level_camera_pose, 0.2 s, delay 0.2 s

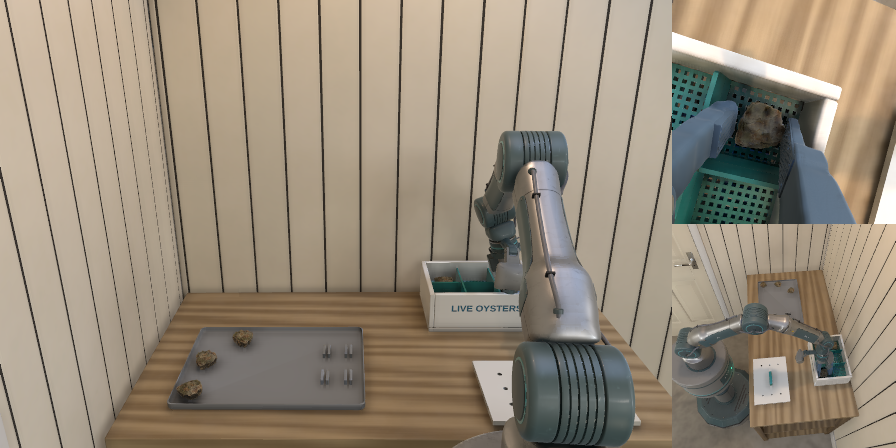R 439 682 1277, 31 95 -3, -2 -2 -100, 48. Base. Camera 755, -1 35 94, 100 2 0
R610671569531595497498498400048 B500500500

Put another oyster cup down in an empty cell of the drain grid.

R610666569
